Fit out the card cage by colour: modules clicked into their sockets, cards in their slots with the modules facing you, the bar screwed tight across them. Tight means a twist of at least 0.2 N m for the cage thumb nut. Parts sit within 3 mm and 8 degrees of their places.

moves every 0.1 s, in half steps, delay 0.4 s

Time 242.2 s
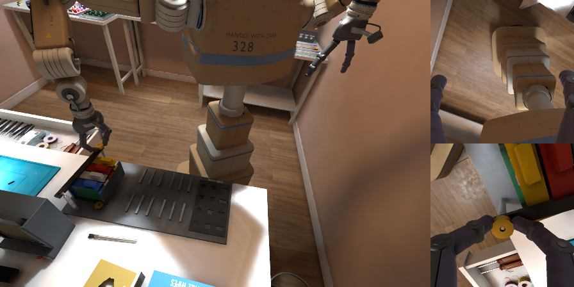C546 R410641370501600500443501418018t500483645i500518646e401529405 L596561393500600500407500463126t500575646i500426647e636482432

hold
hold
hold
R497494506t500515494i500479491
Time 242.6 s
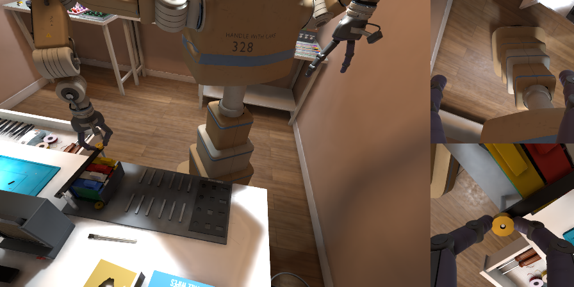C546 R409641370501600500421500439019t500483646i500518646e401530406 L596561394500600500407500463126t500575646i500426647e636482432

Rt500505499i500492498
Rt500499500i500501500
Rt500497500i500503500
R499494507t500496499i500505499
R500488506t500494499i500505499
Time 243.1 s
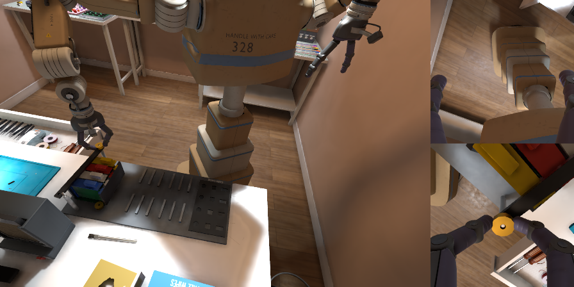C546 R409641370500600500416500445020t500482646i500518646e401530406 L596561393500600500407500463126t500575646i500426647e636482432

R501472501500498500500i500505500
R503458497500488500500t500498500i500502500
R504462487500450500500i500500501
R506472477500412500500
